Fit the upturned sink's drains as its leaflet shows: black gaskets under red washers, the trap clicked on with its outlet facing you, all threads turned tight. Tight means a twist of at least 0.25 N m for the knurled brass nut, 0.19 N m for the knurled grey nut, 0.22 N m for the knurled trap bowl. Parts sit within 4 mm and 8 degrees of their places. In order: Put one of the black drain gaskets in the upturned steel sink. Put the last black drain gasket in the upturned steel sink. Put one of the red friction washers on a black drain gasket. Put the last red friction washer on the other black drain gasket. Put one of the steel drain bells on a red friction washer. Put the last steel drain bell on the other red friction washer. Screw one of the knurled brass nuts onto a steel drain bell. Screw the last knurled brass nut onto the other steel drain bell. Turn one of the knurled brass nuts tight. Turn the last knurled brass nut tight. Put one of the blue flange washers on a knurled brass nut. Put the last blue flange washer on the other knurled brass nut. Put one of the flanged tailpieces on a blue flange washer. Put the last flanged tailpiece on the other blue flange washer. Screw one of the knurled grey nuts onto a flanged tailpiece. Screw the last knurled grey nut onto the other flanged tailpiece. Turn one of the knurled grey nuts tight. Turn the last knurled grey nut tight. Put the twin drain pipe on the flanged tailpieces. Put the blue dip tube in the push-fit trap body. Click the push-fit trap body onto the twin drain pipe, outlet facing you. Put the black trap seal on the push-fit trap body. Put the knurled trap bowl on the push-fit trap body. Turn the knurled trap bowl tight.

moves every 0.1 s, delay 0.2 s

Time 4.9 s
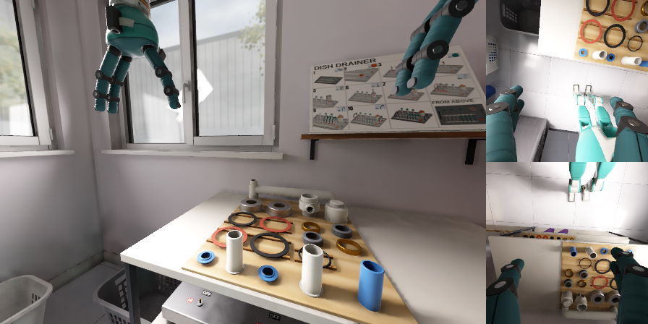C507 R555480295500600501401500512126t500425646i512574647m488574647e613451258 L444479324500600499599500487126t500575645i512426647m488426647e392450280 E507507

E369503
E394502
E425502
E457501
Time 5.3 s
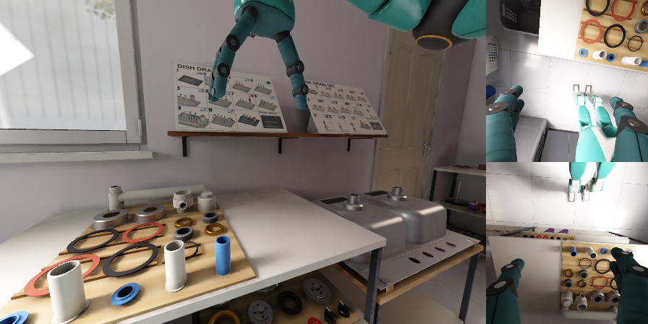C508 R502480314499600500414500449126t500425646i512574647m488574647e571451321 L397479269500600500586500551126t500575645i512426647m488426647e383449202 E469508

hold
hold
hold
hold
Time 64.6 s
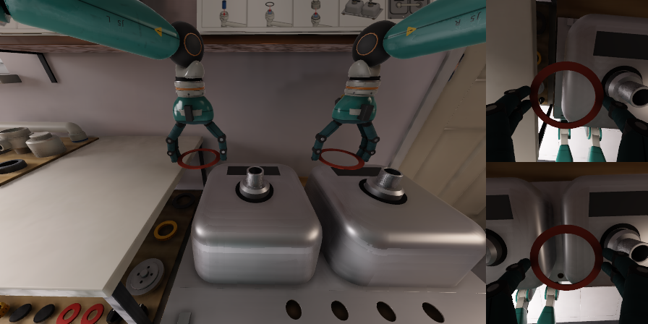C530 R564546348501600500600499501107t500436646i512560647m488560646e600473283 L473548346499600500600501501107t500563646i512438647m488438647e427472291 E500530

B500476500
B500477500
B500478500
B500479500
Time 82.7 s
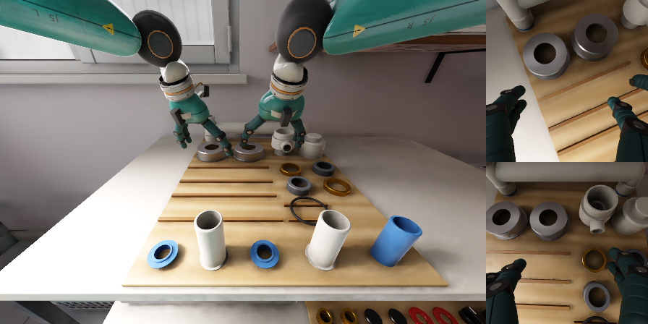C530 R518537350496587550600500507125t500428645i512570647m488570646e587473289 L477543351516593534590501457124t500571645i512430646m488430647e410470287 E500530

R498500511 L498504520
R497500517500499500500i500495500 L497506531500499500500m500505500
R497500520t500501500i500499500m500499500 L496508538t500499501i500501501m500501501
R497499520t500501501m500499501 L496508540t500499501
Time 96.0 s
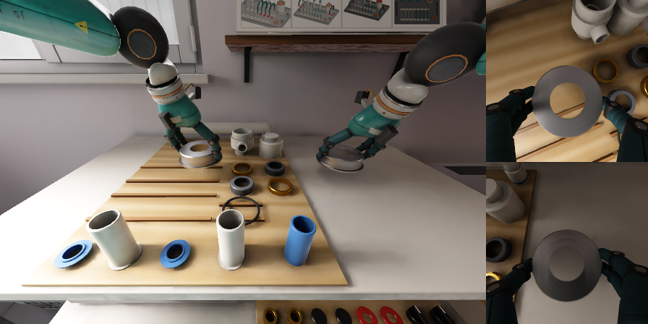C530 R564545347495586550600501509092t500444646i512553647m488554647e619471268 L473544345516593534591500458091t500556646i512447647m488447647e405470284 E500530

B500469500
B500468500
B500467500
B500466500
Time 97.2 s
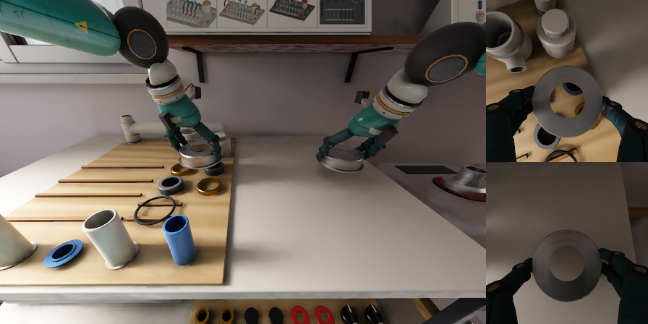C530 R564545347495586550600501509092t500444646i512553647m488554647e621471269 L473544346516593534591500458091t500556646i512447647m488447647e407470285 E500530

B500461499
B500460499
B500460500
B500460500
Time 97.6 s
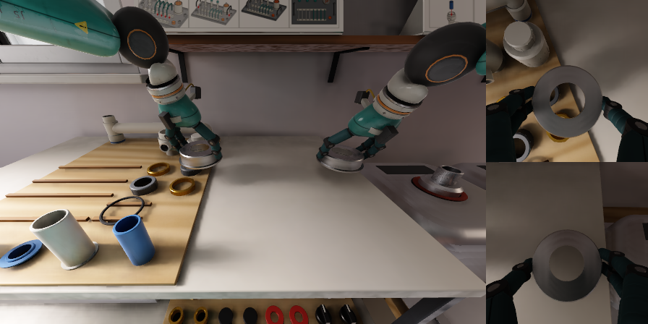C530 R564545347495586550600501509092t500444646i512553647m488554647e619471268 L473544345516593534591500458091t500556646i512447647m488447647e405470284 E500530

B500459499
B500459499
B500459500
B499459500
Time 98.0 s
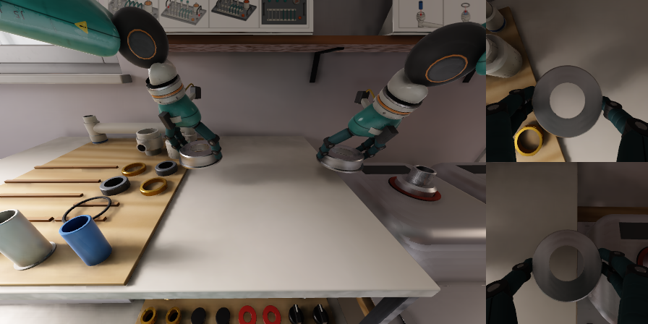C530 R564545347495586550600501509092t500444646i512553647m488554647e621471268 L473544345516593534591500458091t500556646i512447647m488447647e407470285 E500530

B499459500
B500459500
B500459500
B500459499
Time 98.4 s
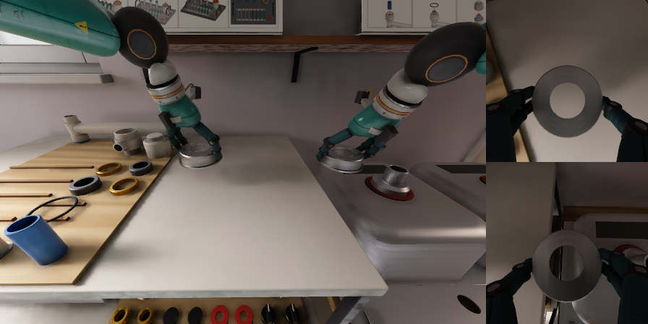C530 R564545347495586550600501509092t500444646i512553647m488554647e619471268 L473544345516593534591500458091t500556646i512447647m488447647e405470284 E500530

B500459499
B500459500
B500460500
B500460500
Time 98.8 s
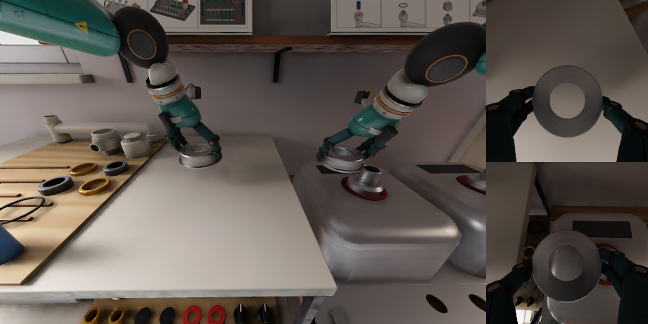C530 R564545347495586550600501509092t500444646i512553647m488554647e621471268 L473544345516593534591500458091t500556646i512447647m488447647e407470284 E500530

B500460499
B500460499
B500461500
B499461500
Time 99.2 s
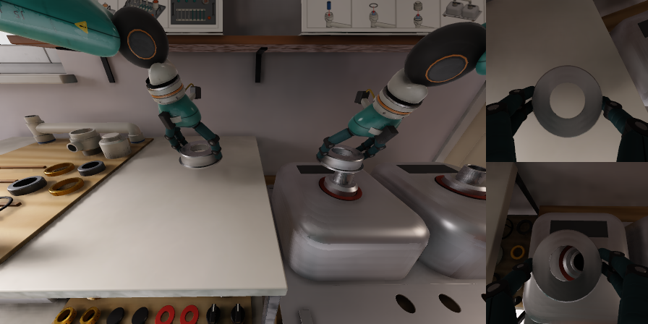C530 R564545347495586550600501509092t500444646i512553647m488554647e619471268 L473544345516593534591500458091t500556646i512447647m488447647e405470284 E500530

B499462500
B500462500
B500463500
B500463499
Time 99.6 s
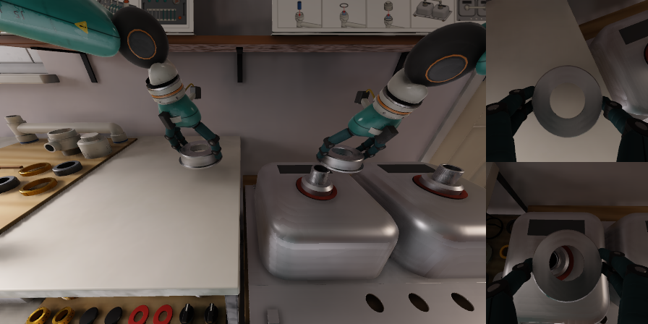C530 R564545347495586550600501509092t500444646i512553647m488554647e621471269 L473544346516593534591500458091t500556646i512447647m488447647e407470285 E500530

B500464499
B500464500
B500465500
B500466500
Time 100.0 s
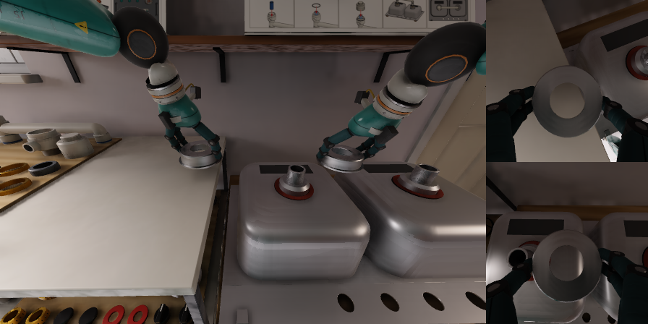C530 R564545347495586550600501509092t500444646i512553647m488554647e619471268 L473544345516593534591500458091t500556646i512447647m488447647e405470284 E500530

B500467500
B500468500
B500468499
B500469499
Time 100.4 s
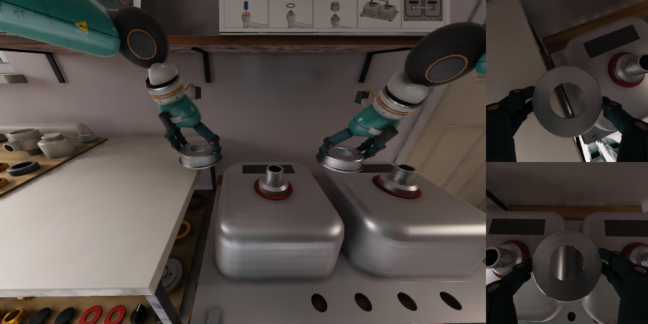C530 R564545347495586550600501509092t500444646i512553647m488554647e619471268 L473544345516593534591500458091t500556646i512447647m488447647e405470284 E500530

B499470500
B499472500
B500473500
B500473500
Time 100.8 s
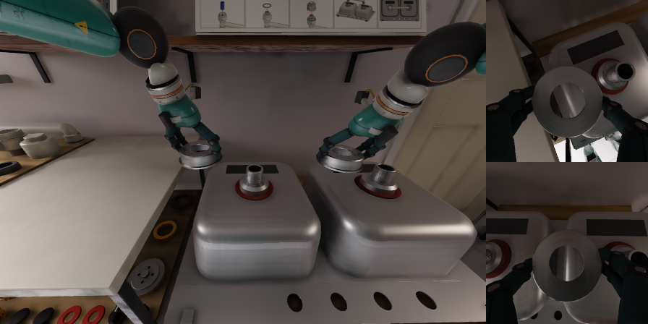C530 R564545347495586550600501509092t500444646i512553647m488554647e619471268 L473544345516593534591500458091t500556646i512447647m488447647e405470284 E500530

B500474500
B500475499
B500477499
B500478500
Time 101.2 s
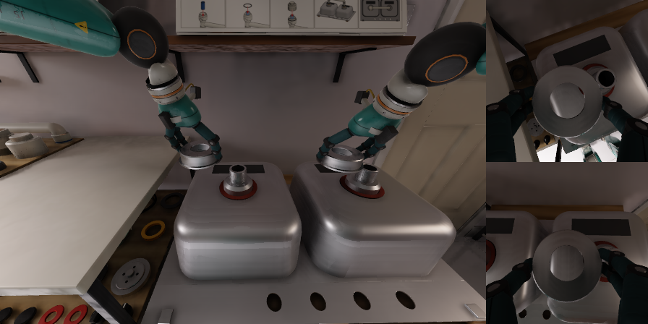C530 R564545347495586550600501509092t500444646i512553647m488554647e620471268 L473544345516593534591500458091t500556646i512447647m488447647e406470285 E500530

B500479500
B500480500
B500481500
B500483500
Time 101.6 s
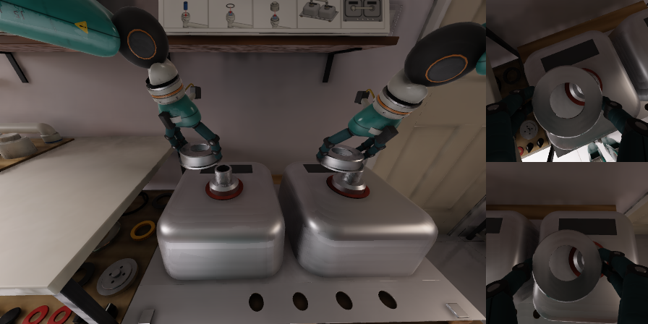C530 R564545347495586550600501509092t500444646i512553647m488554647e620471268 L473544345516593534591500458091t500556646i512447647m488447647e406470284 E500530

B500484500
B500485500
B500486500
B500488500
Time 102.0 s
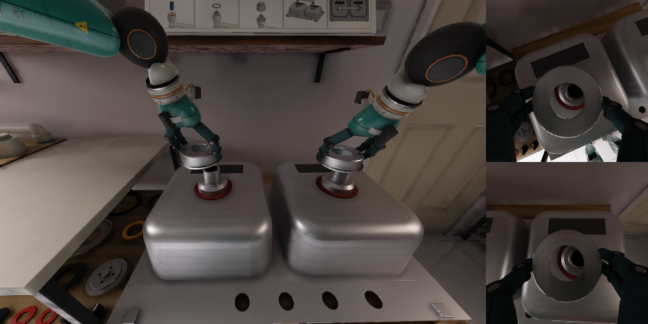C530 R564545347495586550600501509092t500444646i512553647m488554647e619471268 L473544345516593534591500458091t500556646i512447647m488447647e405470284 E500530

B500489500
B500490500
B500492500
B500493500
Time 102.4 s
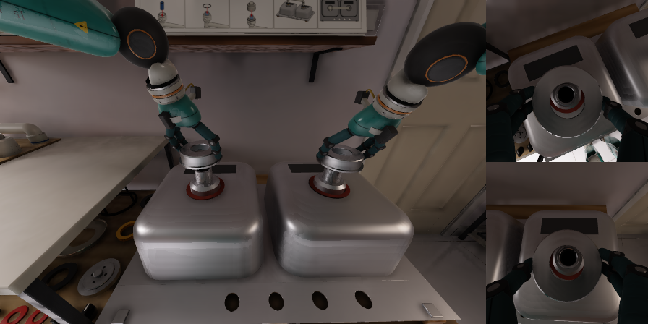C530 R564545347495586550600501509092t500444646i512553647m488554647e619471268 L473544345516593534591500458091t500556646i512447647m488447647e405470284 E500530

B500494500
B500496500
B500497500
hold
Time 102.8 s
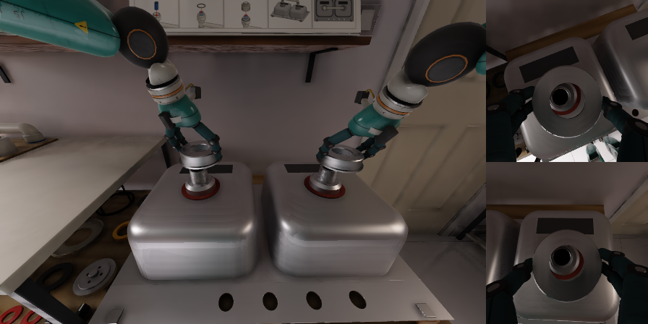C530 R564545347495586550600501509092t500444646i512553647m488554647e619471268 L473544345516593534591500458091t500556646i512447647m488447647e405470284 E500530

hold
hold
R492504505499500499500 L492507501500500501500
R487510509 L486515503500500502500
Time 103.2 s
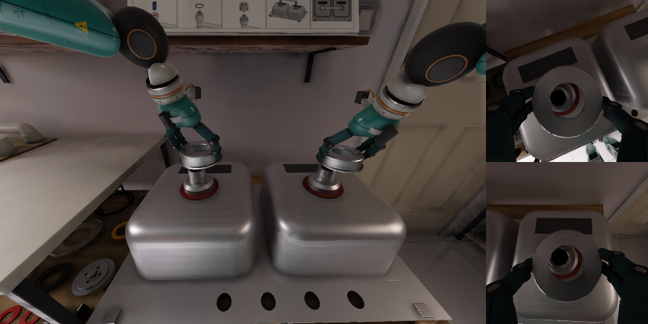C530 R564545347495586550600501509092t500444646i512553647m488554647e619471268 L473544345516593534591500458091t500556646i512447647m488447647e405470284 E500530

R489518507499500499500 L488523502499500502500
R495523503 L495525501
R499522501 L500524500
R501518500 L499520500
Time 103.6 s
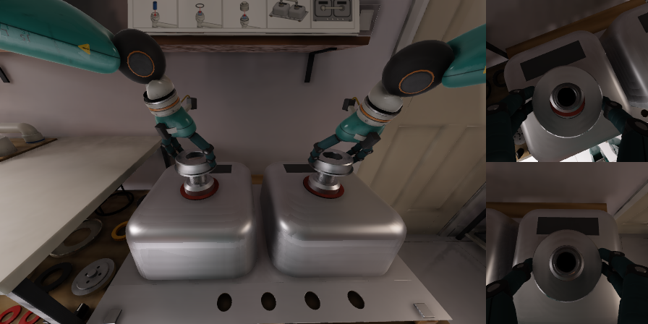C530 R560550350496587549600499509092t500444646i512553647m488554647e615474272 L469551346514593533591502458091t500556646i512447647m488447647e404472284 E500530

R500513500 L500515500501500500500
R500511499 L500512500
R500511499 L500511500
R500512500 L500512499
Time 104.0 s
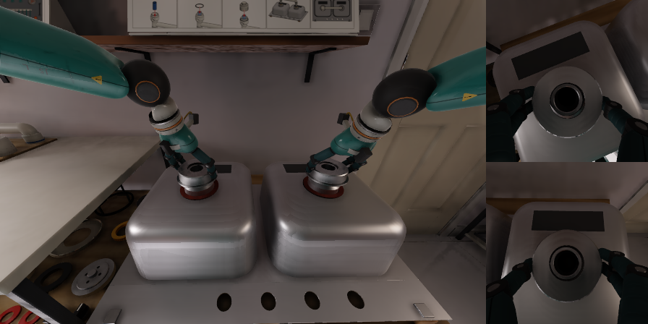C530 R560558350496587549600499509092t500444646i512553647m488554647e613479273 L469559346513593534591502458091t500556646i512447647m488447647e406477284 E500530

R499514500 L500514499
R500515500 L500515500
R500512500 L500512500
R500508500 L500508500
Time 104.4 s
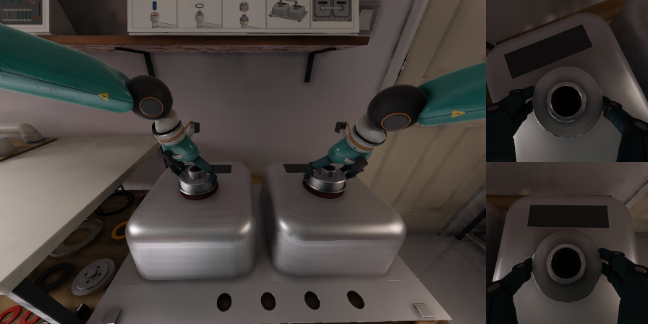C530 R560564350496587549600499509092t500444646i512553647m488554647e611483273 L469566346514593534591502458091t500556646i512447647m488447647e407482284 E500530

L500504500
hold
hold
hold
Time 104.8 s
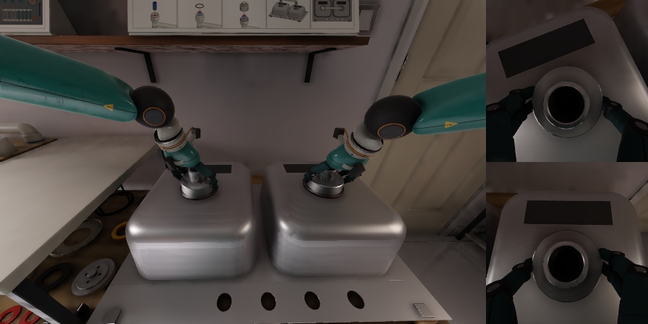C530 R560566350496587549600500509092t500444646i512553647m488554647e611485273 L469568346514593534591502459091t500556646i512447647m488448647e408483284 E500530

Rt500512500i500490500m500490500 Lt500488501i500510501m500510501
Rt500500501i500500501m500500501 Lt500500501i500500501m500500501
Rt500499500i500502500m500502500 Lt500501500i500499500m500498500
Rt500498500i500503500m500503500 Lt500502500i500498500m500498500
R500500500t500497500i500503500m500503500 Lt500503500i500497500m500497500
R500500500t500492500i500508500m500508500 Lt500507500i500492500m500492500
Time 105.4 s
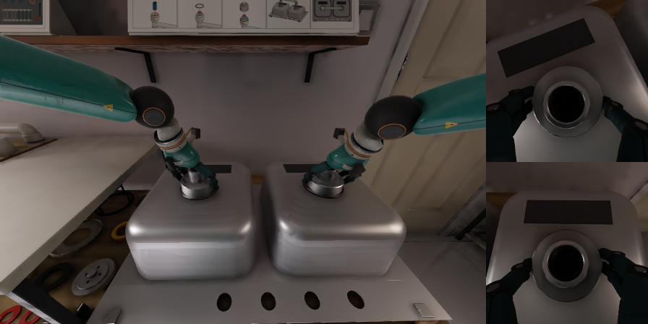C530 R560567350496587549600500509097t500442646i512555647m488556647e611485273 L469568346514593534591502459096t500558646i512445647m488445647e408483284 E500530

Lt500507500i500492500m500491500
hold
Rt500499499m500502499 Lt500501500
Rt500501500
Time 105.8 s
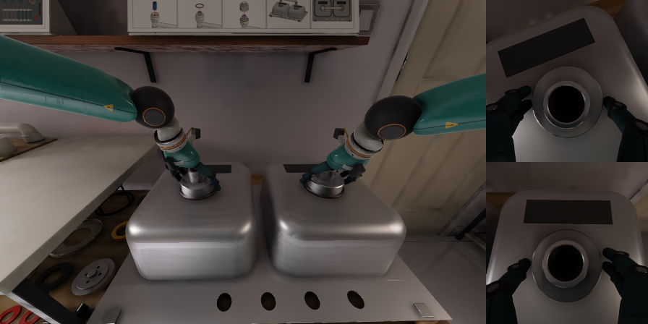C530 R560567350496587549600499509111t500434646i512563647m488563647e611485273 L469568346514593534591502459111t500566646i512437647m488437647e408483284 E500530

hold
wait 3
R500494500 L500495500
R500482500 L500486500
R499472500 L500477500
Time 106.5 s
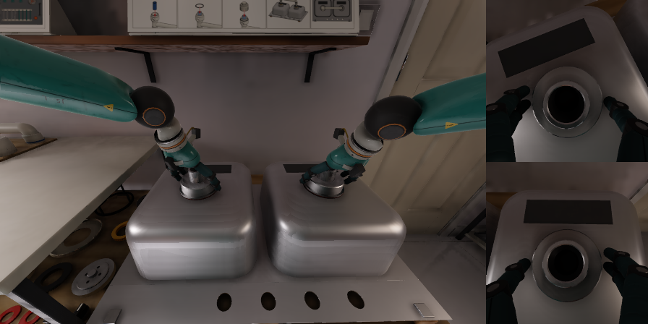C530 R560566350496587549600499509111t500435646i512563647m488564646e611484273 L469567346514593534591502458112t500565646i512436647m488436647e407483284 E500530

R498468500 L500474500
R488473497498499499500e498482506 L499474501499499500500
R471482493493496499500 L499475503498497500500
R458489489489495498500 L498481504496490500500
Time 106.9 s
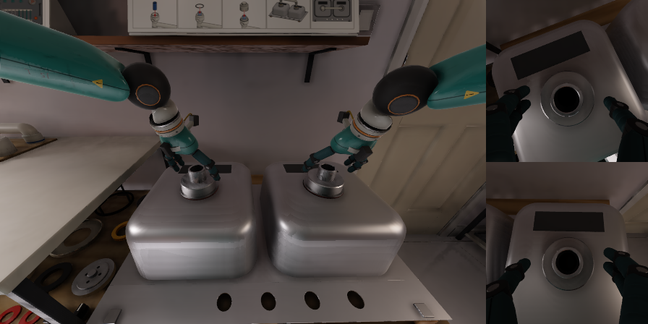C530 R559555350496587549600499509111t500435646i512563647m488564646e613479273 L469558346514593534591502459112t500565646i512436647m488436647e406478284 E500530

R451492488488494497500 L499489503492481499500
R448495487487494497500 L500495503490476499500
R448496487487494498500 L499496503489474499500
R448496487487494498500 L499496503489473499500
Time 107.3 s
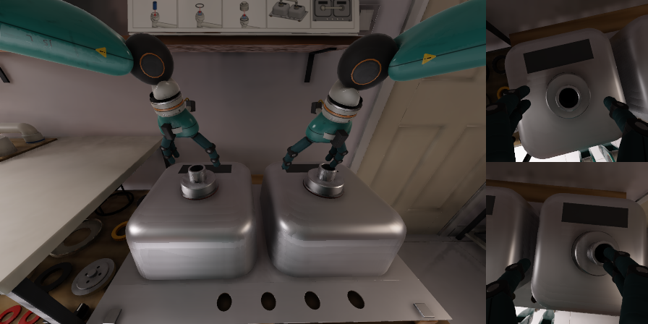C530 R540550344496594534598498517111t500435646i512563647m488564646e604475280 L468551348508596528597498478112t500565646i512436647m488436647e407474285 E500530

R448496486488494497500 L499496504490473499500
R448496486488494497500 L498496504490474499500
R449496487488494498500 L497497504489474499500
R456496489489494498500 L498497504491477499500
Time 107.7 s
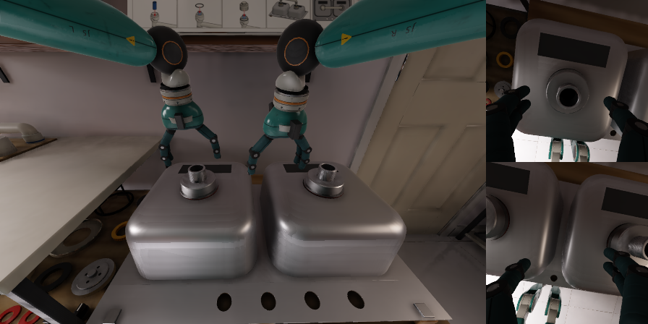C530 R515548337498599513596498528111t500435646i512563647m488564646e579476291 L467549349500599512597497523112t500565646i512436647m488436647e417474289 E500530

R467497491492496498500 L499498503493482499500
R480498494495498499500 L499498502495489500500
R492500498 L500499501498495500500
R499500500 L500500500500499500500
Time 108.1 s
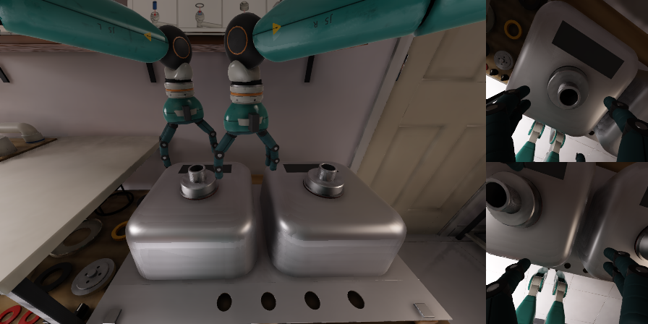C530 R500547332500600500594500534111t500435646i512563647m488564646e563476293 L466548350500600500587500549112t500565646i512436647m488436647e424475291 E500530

hold
hold
hold
hold
